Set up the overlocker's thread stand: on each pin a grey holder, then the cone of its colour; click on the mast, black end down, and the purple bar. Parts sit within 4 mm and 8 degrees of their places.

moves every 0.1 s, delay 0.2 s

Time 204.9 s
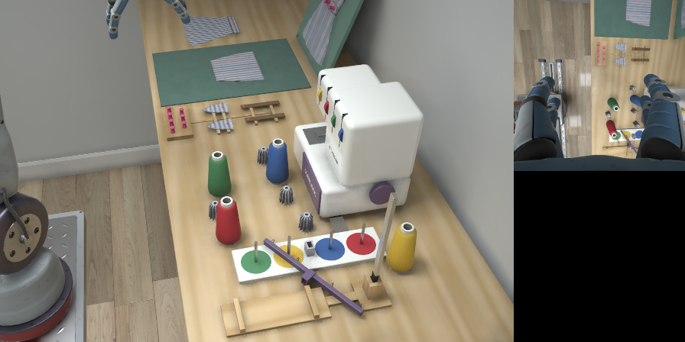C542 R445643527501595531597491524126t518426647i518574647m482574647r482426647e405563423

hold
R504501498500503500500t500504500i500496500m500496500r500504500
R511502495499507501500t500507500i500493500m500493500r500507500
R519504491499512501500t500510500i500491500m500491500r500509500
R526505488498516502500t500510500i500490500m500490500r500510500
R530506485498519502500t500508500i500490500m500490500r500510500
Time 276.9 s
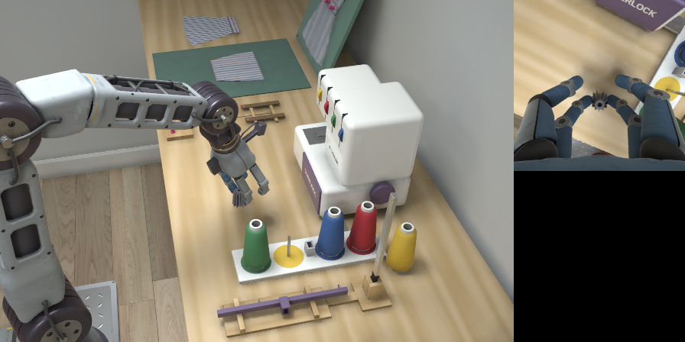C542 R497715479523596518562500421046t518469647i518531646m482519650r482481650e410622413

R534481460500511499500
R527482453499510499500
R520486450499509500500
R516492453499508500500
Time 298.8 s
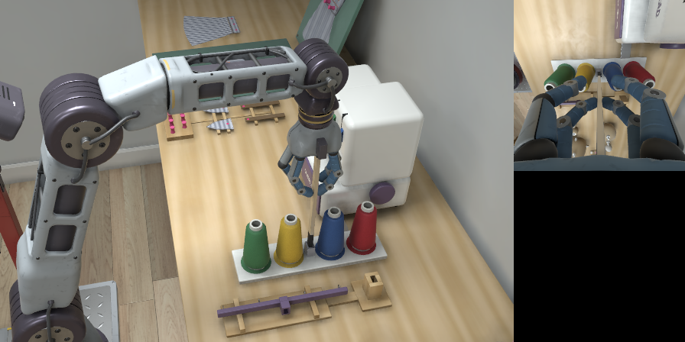C542 R527691454500600499598500521035t518474647i518525646m482509644r482491644e438628421

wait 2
R500508500
R500504500
R500499500
R500496500
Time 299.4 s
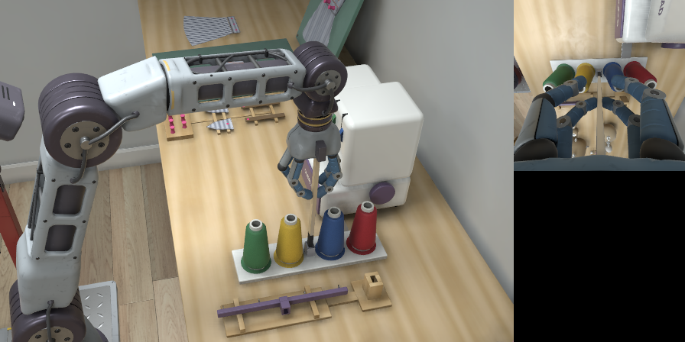C542 R526692454501600498598500521035t518474647i518525646m482509644r482491644e437628421

R500496500
hold
hold
Rm500491496r500509496
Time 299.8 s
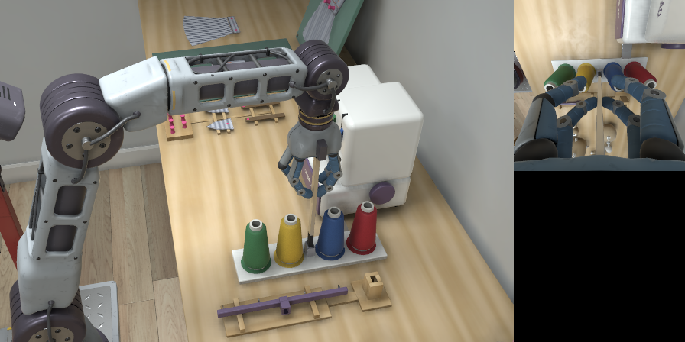C542 R526691454500600499598500521035t518474647i518525646m482510645r482491645e438628421

R500497500m500499500r500501500
R500496500t500499500m500501500r500499500
R500496500i500501500
Rt500498500i500502500m500501499r500500499
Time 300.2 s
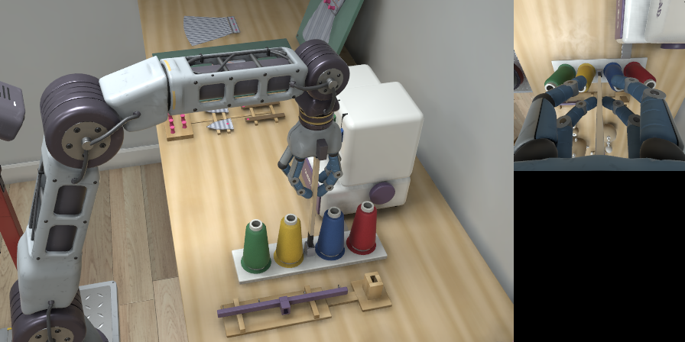C542 R526691454500600499598500521035t518474647i518525646m482511646r482489646e438628421

Rt500498500i500503500r500499499
Rt500497500i500503500m500503500r500497500
Rt500499500i500501500m500502500
R501500499t500502500i500498500m500509502r500491502
R502498489t500505500i500496501
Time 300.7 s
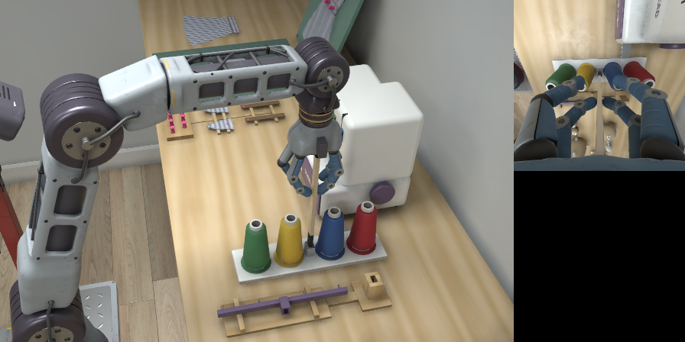C542 R526690454500600499598500521041t518471647i518528646m482512645r482488645e438628421

R504495477t500505500i500496500m500506501
R507492462t500505500i500495500
R508492454500502500500t500503499i500495499m500496499r500504499
R506496455499509500500t500510497i500484495m500485495r500516495
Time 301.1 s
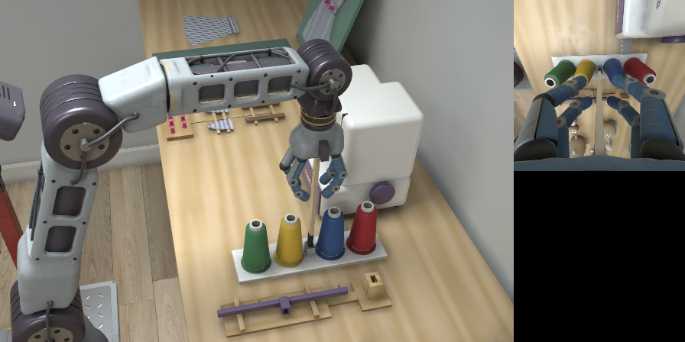C542 R527689450500600499598500521034t518475647i518525647m482520647r482480647e437628420

R502502462499516500500t500501500i500498500m500501500r500499500
R498508469500519500500
R496510473500520500500
R495511477500520499500i500503501
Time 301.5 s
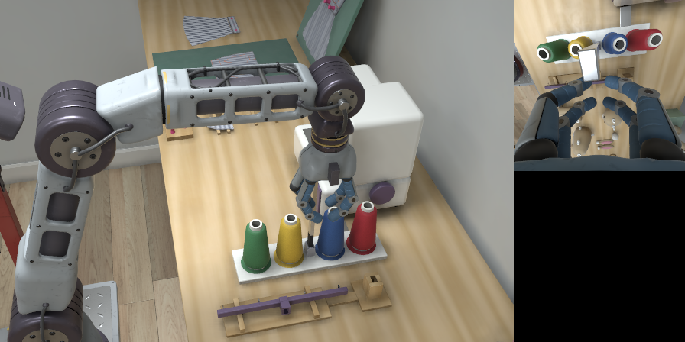C542 R530687433500600499600500510016t518483645i518515644m482513644r482488644e437627415

R495513479500520500500
R494513480500520500500
R494513482500520500500
R491512484500520499500
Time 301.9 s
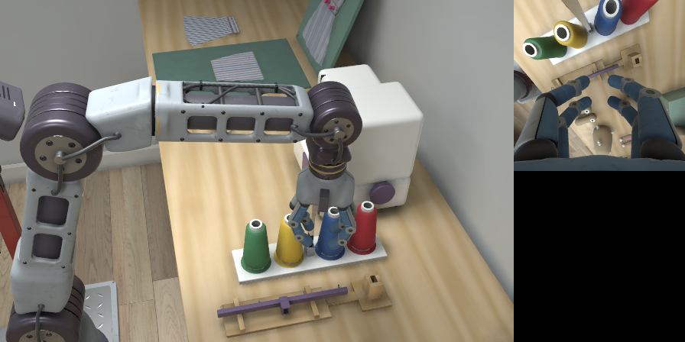C542 R529692423500600499598500482026t518479646i518520646m482521646r482479646e434626412

R490514486500520500500
R489514487500520500500
R487514489500520500500
R485513492500520500500
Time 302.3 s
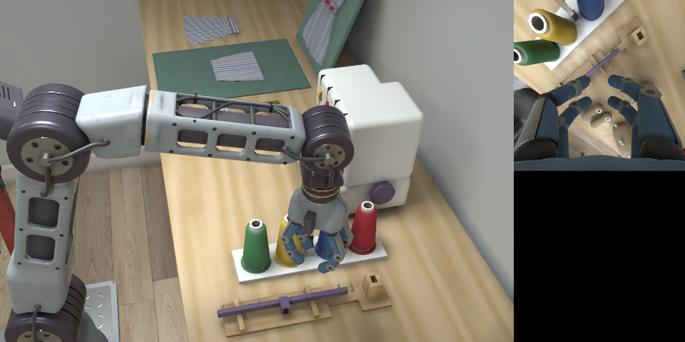C542 R525697416500600500589500455026t518479646i518521647m482521646r482479646e431625410

R484514495500520500500
R483514498500520500500
R482514500500520500500
R481514502500520500500
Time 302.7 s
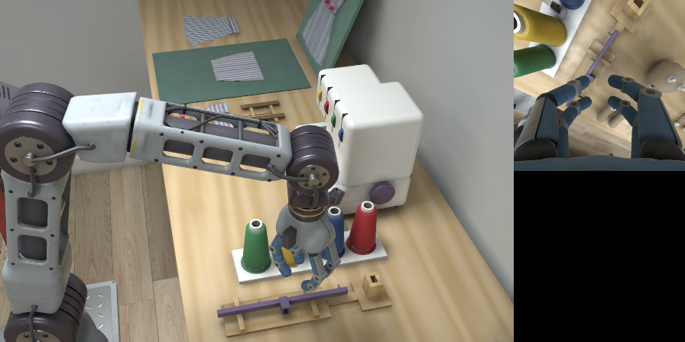C542 R520703412500600500573500431026t518479646i518521647m482521646r482479646e426624409

R480513504500520500500
R478515505500520500500
R478517505500520500500
R479520504500519500500
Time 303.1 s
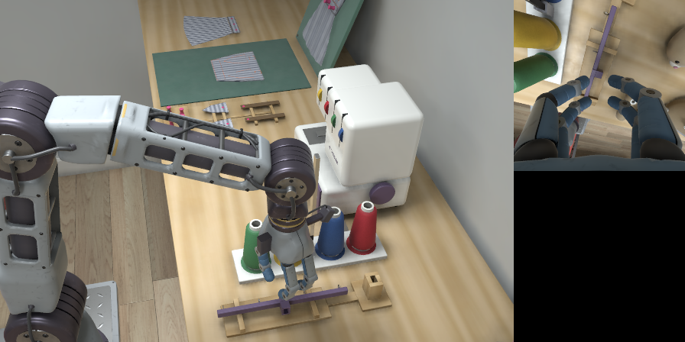C542 R512709412500600500550500414026t518479646i518521647m482521646r482479646e420623409

R482522504501517500500
R488523503501511500500
R495521501500505500500
R500513500
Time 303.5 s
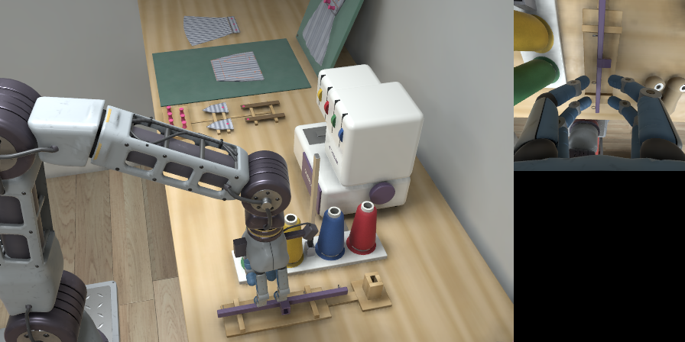C542 R503717414500600500526500403026t518479646i518521647m482521646r482479646e414622409

hold
R500500500500500500500
hold
R500501500
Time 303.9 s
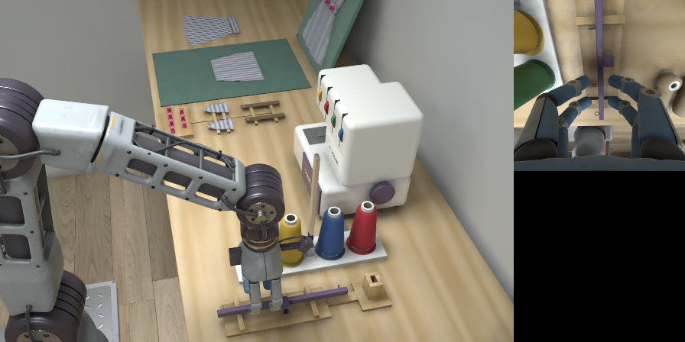C542 R502722414500600500521500402026t518479646i518521647m482521646r482479646e415622409

R500508499
R500515498
R500516499
R501511500
R501506500
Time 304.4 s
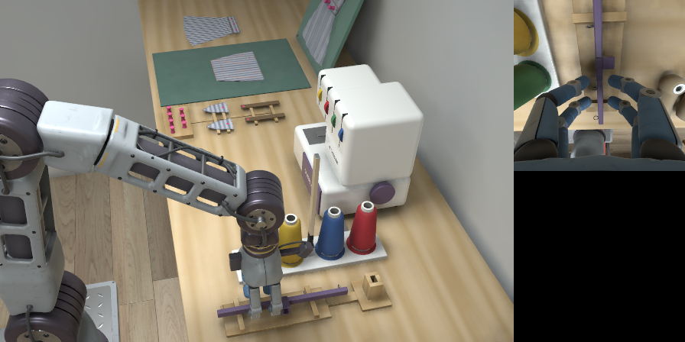C542 R502726414500600500521500402026t518479646i518521647m482521646r482479646e416622409

hold
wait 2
Rt500503500i500497500m500497500r500503500
Rt500505500i500495500m500496500r500505500
Ri500495500m500496500
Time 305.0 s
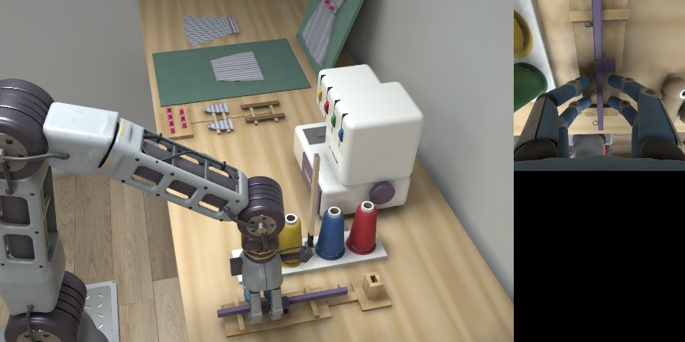C542 R502728414500600500521500402026t518479646i518521647m482521646r482479646e418623409

Rt500505500i500495500m500496500r500505500
Rt500505500i500495500m500496500r500505500
Rt500505500i500495500m500496500r500505500
Rt500505500i500495500m500496500r500505500
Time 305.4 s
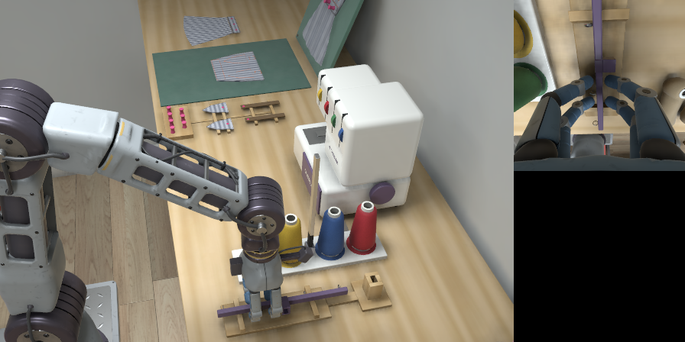C542 R502728414500600500521500402014t518485646i518515647m482516646r482485647e418623409

Rt500505500i500495500m500496500r500505500
Rt500499500i500500499m500495500r500505500
Rt500508496i500487494m500489495r500512495
Rt500524486i500465478m500468480r500532479
Rt500536475i500452461m500454462r500547460
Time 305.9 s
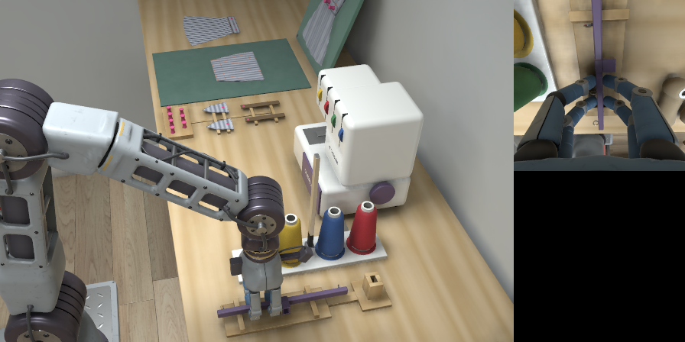C542 R502728414500600500521500402008t518489647i518512647m482513647r482489647e418623409

Rt500538471i500450455m500451457r500549455
Rt500537472m500452458r500548456
Ri500450456
Rt500536473r500547457
